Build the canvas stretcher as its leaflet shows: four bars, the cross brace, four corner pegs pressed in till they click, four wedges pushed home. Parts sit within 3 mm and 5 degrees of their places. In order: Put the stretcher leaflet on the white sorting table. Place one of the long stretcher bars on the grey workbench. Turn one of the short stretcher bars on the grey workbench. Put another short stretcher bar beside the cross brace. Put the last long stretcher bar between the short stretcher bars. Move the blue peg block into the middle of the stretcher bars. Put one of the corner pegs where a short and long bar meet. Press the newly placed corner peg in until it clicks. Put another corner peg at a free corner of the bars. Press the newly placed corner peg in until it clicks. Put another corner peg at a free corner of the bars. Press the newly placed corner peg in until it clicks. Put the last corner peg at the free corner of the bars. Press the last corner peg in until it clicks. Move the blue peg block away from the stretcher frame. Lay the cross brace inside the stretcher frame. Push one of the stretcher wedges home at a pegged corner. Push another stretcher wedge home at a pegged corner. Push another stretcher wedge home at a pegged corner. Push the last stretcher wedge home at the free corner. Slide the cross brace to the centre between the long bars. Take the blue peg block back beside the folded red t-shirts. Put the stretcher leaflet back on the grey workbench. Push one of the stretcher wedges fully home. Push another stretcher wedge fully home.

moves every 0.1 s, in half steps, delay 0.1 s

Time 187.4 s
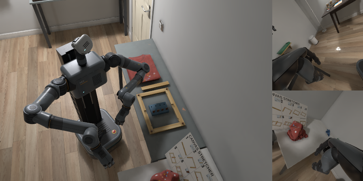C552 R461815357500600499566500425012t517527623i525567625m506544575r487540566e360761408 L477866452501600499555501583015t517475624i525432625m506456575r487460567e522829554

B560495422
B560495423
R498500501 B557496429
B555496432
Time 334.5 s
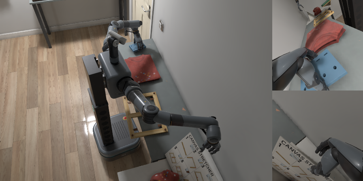C552 R612817383467591476585539534044t517517623i526577625m506577624r485577621e525766414 L508881692502600501452500588095t517512622i528400625m506400625r483401621e455794650

Li499524502r499508502
Li499524502r499507501
Li499524502r498506501
Li499524502r498506501
R497506499t500504500i500496500m500497500r500496500 L498502501i499524502r498506501
R490522493t500509500i499491500m500491500r501490500 L500510504i499524502r498506501
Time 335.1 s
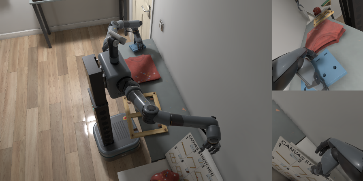C552 R612817383467591476585539534044t517517623i526577625m506577624r485577621e525766414 L508881692502600501452500588095t517512622i528400625m506400625r483400621e455794650

R484536490t500512500i499488500m500488500r501488500 L501518506500502500500i499525502r498506501
R484542490t500501500i500499500m500501500r500495500 L501520506i499525502r498506501
R484542490t501512497i499493498m500498499r500496500 L499516503502502499500i499524502r498506501
R484538490t500501500i500497500m500496500 L500514500i499524502r498506501
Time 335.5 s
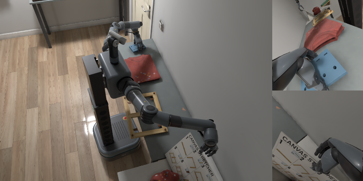C552 R609824382467591476585540534025t517526623i525567625m506568624r486566621e523765413 L508884693502600501453500588095t517512622i528400625m506400625r483400621e458797650

R486536489t500501501m500496500 L500510500i499524502r498506501
R487534491t500499502m500496501 L500504500i499524502r498506501
R490530492t501513497i499493498m500497499 Li499525502r498507501
Rt500501500i500499500m500499500 Li499524502r498506501
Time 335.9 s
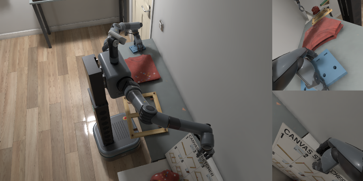C552 R606833379467591476585540534020t517528624i525564625m506566625r486564621e521765412 L508887693502600502453499588095t517512622i528400625m506400625r483400621e459799649

Ri500502500 Li499524502r498506501
R501500502t499495501m500500501 Li499524502r498506501
R500502500 Li499524502r498506501
Rt500503500i500497500m500496500r500495500 L500500500t501470504i499516502m500509500r499504501
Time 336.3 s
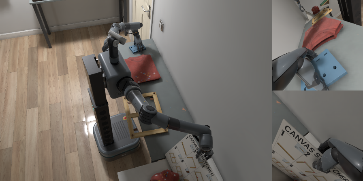C552 R606834379467591476585539534017t517530623i525564624m506565625r486564621e521765412 L508887693502600502453499588095t517512622i528400625m506400625r483400621e459799649

Rt500505500m500494499 Lt500493502i500504501m500502500r500501500
Rt500505500i500496500m500494500r501494500 Lt500501500i500499500m500499500r500499500
Rt500504500i500496500m500495500r501494500 L500500500498500501500t500501500i500499500m500499500r500499500
Rt500499500i500496500m500495500r501494500 Lt500501500i500499500m500498500r500498500
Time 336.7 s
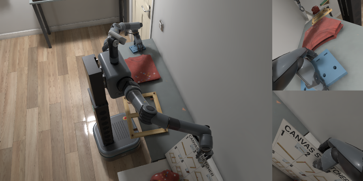C552 R605835379467591476585539534010t517533624i525561624m506559624r486559621e521765412 L508887693502600502453499588096t517515621i529399624m506399625r483399621e459799649

Ri500496500m500495500r501494500 Lt500501500i500499500m500498500r500497500
Ri500496500m500495500 Lt500503499i501495499m500494500r499493499
Ri500496500 Lt500507496i501488495m500488496r499488495
Ri500496500 Li501491495m500490496r499491496
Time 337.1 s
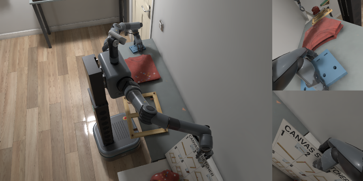C552 R606835379467591476585539534006t516532624i524556624m506553625r487552622e521765412 L508887693502600502453499588096t517517620i529395624m506396625r482395621e460799649

Rt501506499i500499499m500499499 Lt500503498
Rt501514496i500495497m500497498 Li500499499
Rt502522493i499491496m500494497r500496499 Lt500499501
Rt503523491i499490496m500493496r500495498 Lt500498500
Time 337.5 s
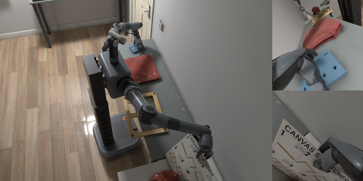C552 R605835379467591476585539534000t517535623i524552623m506551624r487551621e521765412 L508887693502600501453500588096t517522618i530387619m506386621r481386617e460799649

Rm500492496 Lt500498500
Rr500494497
Rr500495498
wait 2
R505496506500502500500 L500476500
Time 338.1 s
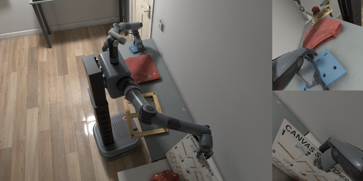C552 R605835379467591476585540534000t516537623i524551623m506551624r487551622e521765412 L508887693502600501453500588096t517520618i530387619m506386621r481386617e460799649

R513492514 L500450500
R522492523500502500500 L498436501
R528496533499504498500 L499434498
R530498537 L505432491
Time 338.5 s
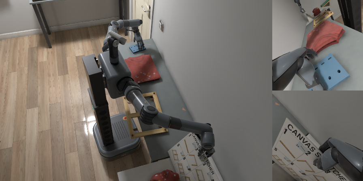C552 R609834383467591477586540533000t517537623i524551623m506550624r487550621e523765413 L508876693502600502453499588096t517520618i530387619m506386621r481386617e455793650

R531496539500502500500 L515434480e477452497
R527496540500504500500 L531452453
R524498542 L546472426
R519498546499504498500 L551484415
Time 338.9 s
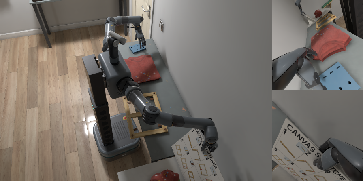C552 R615834392466591478586540531000t517537623i524551623m506550624r487550621e526767414 L513864685502600502453499588096t517520618i530387619m506386621r481386617e449783650

R514498551 L552490417
R507498554498504501500 L542494433
R502498556500504500500 L529496454
R500496557500504500500 L517496475
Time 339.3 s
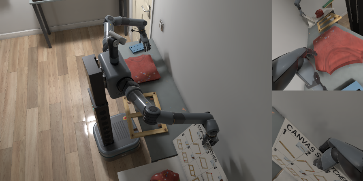C552 R618834403465591478587540529000t517537623i524551623m506551624r487550621e527768414 L524862669502600502453499588096t517520618i530387619m506386621r481386617e446780649

R496496554500504500500 L505498491
R496498550500504500500
R497500541
R499500527500502500500 L500500500
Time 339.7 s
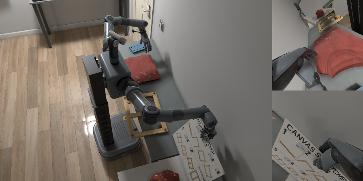C552 R618834414465591479588540526000t517537623i524551623m506551624r487550621e526767414 L525861666502600502453500588096t517520618i530387619m506386621r481386617e446780649

R501498511
hold
hold
hold
R491498524 L514500478
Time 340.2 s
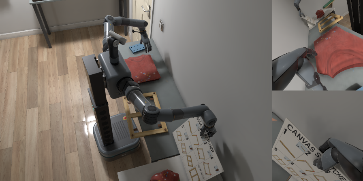C552 R618834417465591480588540526000t517537623i524551623m506550624r487550621e526766414 L525861666502600501453500588096t517520618i530387619m506386621r481386617e446780649

R485498549 L531498453
R483498563 L542496439
R481498568t503520492r500495497 L547496430e516498501
R480498573500502500500 L547496426e521496502
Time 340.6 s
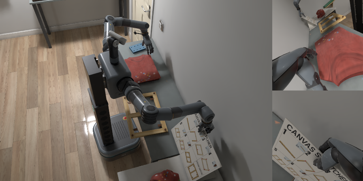C552 R615834425465591480588540526000t517537623i524551623m506551624r487550621e524765413 L531861658502600501453500588096t517520618i530387619m506386621r481386617e447780649

R480498573 L547496424
R480498571 L542498424500498500500
R480498571 L538496423
R480498571 L534496421500498500500
